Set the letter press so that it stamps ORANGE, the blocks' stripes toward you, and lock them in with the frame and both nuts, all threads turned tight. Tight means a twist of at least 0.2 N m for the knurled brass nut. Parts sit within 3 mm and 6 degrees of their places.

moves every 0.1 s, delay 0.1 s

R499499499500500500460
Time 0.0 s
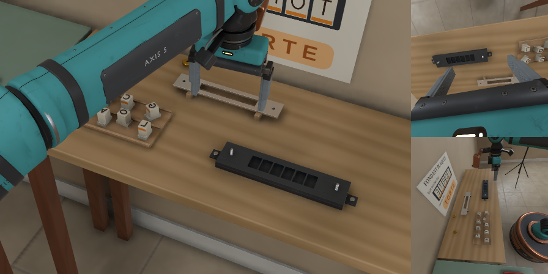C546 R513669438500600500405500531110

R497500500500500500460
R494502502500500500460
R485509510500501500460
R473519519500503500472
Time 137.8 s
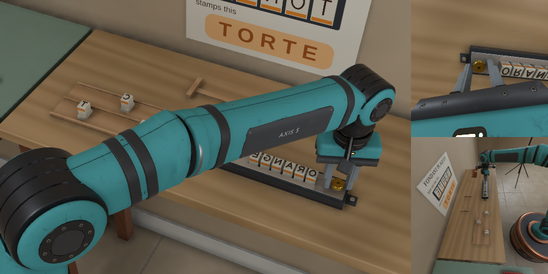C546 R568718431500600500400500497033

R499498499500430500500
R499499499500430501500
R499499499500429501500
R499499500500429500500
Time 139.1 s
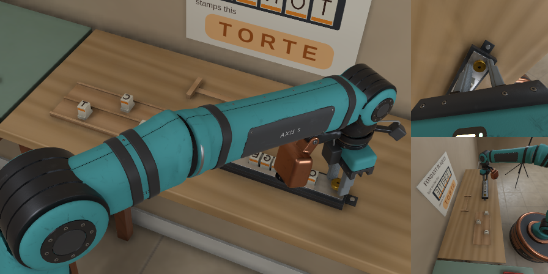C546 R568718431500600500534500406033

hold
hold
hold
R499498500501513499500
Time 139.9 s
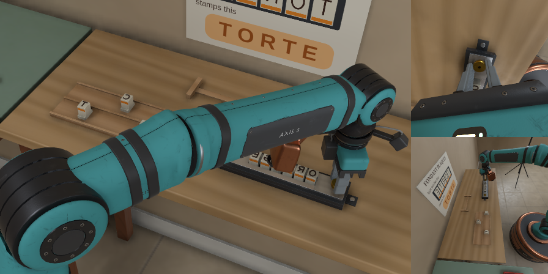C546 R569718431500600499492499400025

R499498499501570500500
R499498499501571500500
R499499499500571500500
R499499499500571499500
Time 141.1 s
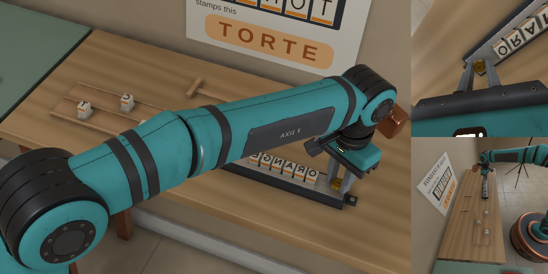C546 R569718431500600500446500584025

R498498499499571500500
R498498499499571500500
R498499499500571500500
R498498499500571500500
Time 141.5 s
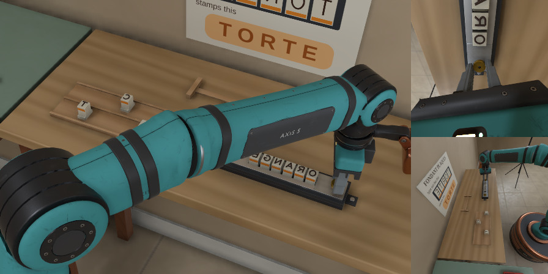C546 R569718431500600500527500596025

R498498500500571500500
R498498500499571501500
R498498500500570501500
R498498500500570501500
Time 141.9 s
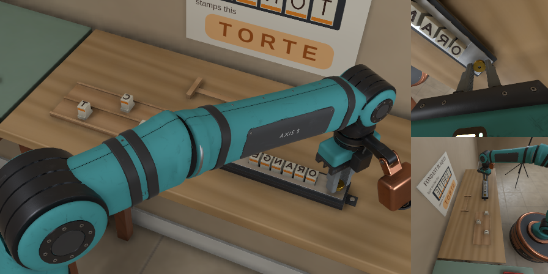C546 R569718431500600500590500545025

R498499500500570500500
R498498500500568501500
R498498500500562501500
R499498500500551501500
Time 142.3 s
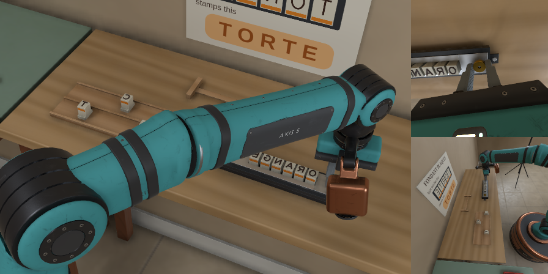C546 R569718431500600500594500465025

R499498500500537500500
R499498500501523500510
R499498500501511500508
hold
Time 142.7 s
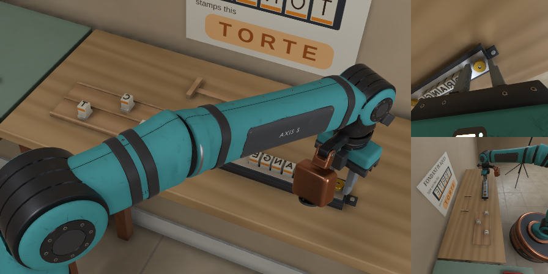C546 R568718431500600500571500430034

R499499499
R499499499500487500500
R499499499500465500500
R499498499500445500500
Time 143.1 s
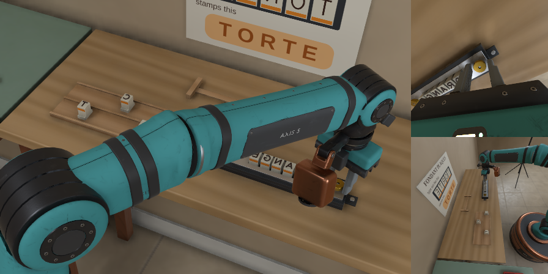C546 R569718431500600500575500434033

R499498499500434500500
R498498500500430500500
R498499500500429499500
R498499500500429499500
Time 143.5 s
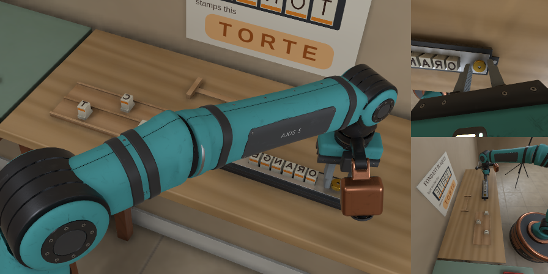C546 R569718431499600500600501504033

R499498499500429499500
R499498499500430500500
R499498499500430500500
R499499499501430500500
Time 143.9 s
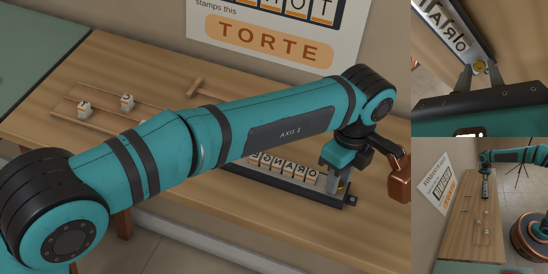C546 R569718431500600499564501576033

R499498499501429500500
R499498499501429500500
R499498500501429500500
R499499500501429500500
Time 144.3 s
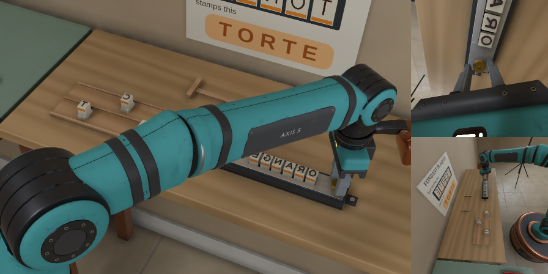C546 R569718431500600500486500599033

R499499499501430500500
R499499499500430499500
R499498499500430499500
R499498500500429500500
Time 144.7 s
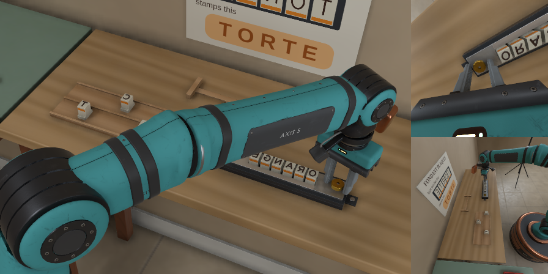C546 R569718431500600500418500557033

R499498500500429500500
R499498499500429501500
R498498499500430501500
R499498499500430501500
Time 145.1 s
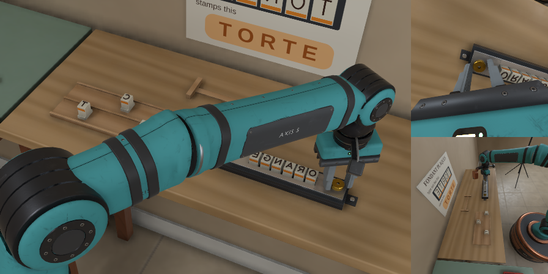C546 R569718431500600500403500477033

R499499500501429500500
R499499500501429500500
R499498499500429500500
R499498499500430500500
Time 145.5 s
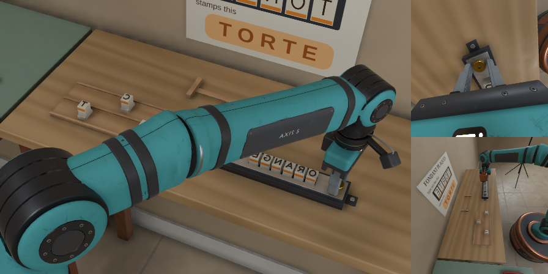C546 R568718431500600501452501412033

R499498499499430500500
R499499500500442500500
R499499500500464500500
hold
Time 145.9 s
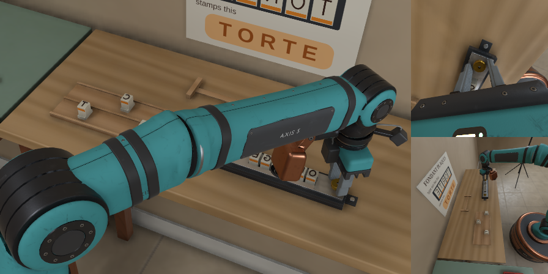C546 R569718431500600500526500403033

R499498499
hold
hold
R499498499500500500487
hold
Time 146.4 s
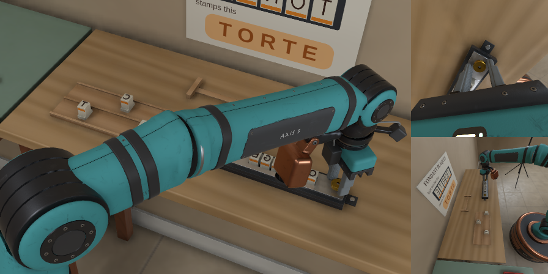C546 R569718431500600500533500406033

hold
hold
R499499500500504499500
R499499500500523500500
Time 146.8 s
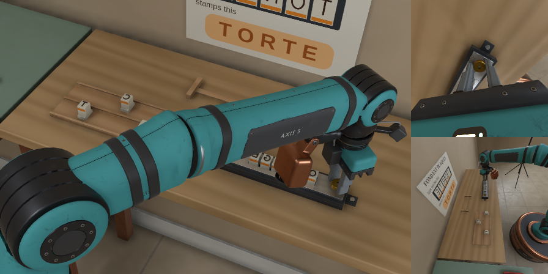C546 R569718431500600500533501406025

R499499500500545500500
R499499500500562500500
R499499499500569500500
R499499499500570500500
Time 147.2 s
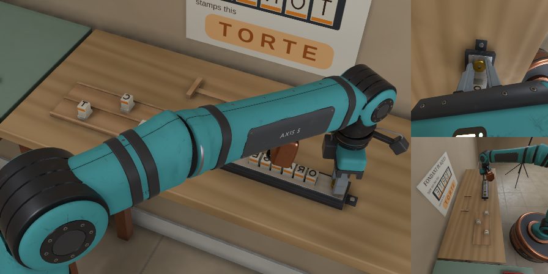C546 R569718431500600500482500402025

R499499499500570500500
R499499499500570500500
R499499500500571500500
R498499500500571500500
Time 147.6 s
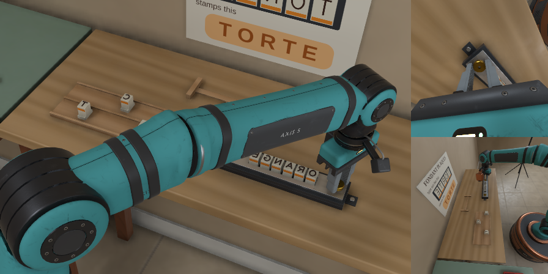C546 R569718431500600500415500447025

R498499499500571499500
R498499499500571499500
R499499499500571499500
R499499499500570500500
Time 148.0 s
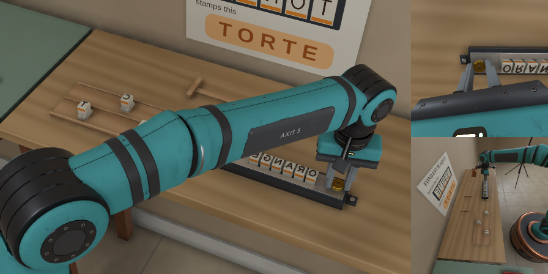C546 R569718431500600500404500528025

R499499499500570500500
R498499499500570500500
R498499499500571500500
R498499499499571500500
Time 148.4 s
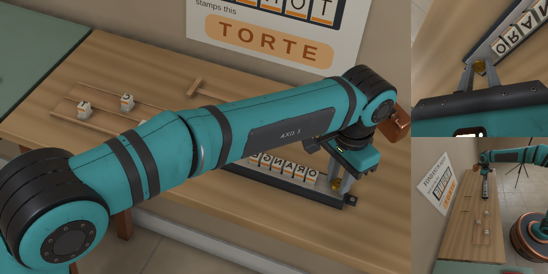C546 R569718431500600500456500590025

R498499499499571500500
R498499499499571500500
R498499500499571500500
R498499500499570500500
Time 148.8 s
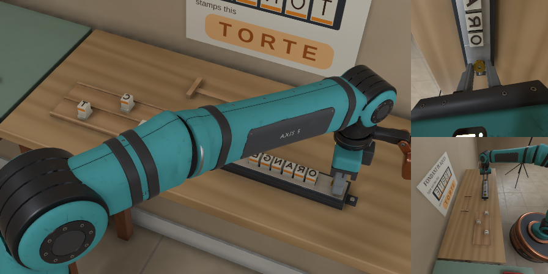C546 R569718431500600501537500593025

R498499500499570500500
R498499499500570501500
R498499499500571501500
R498499499500571501500
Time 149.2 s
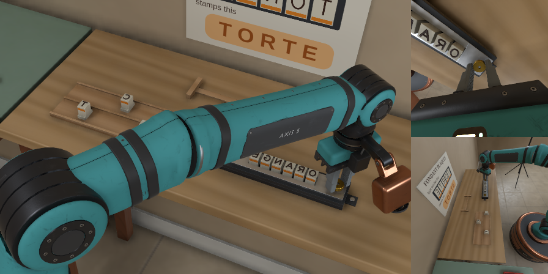C546 R569718431500600500594500535025

R498499500500570501500
R498499500500565501500
R498499500500557501500
R498499500500543501500
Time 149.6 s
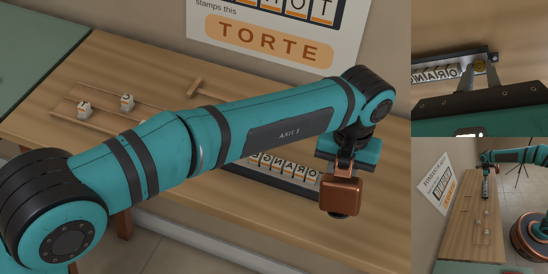C546 R569718431500600500590500457025

R498499500500530501510
R499498500500516500508
hold
R499498499
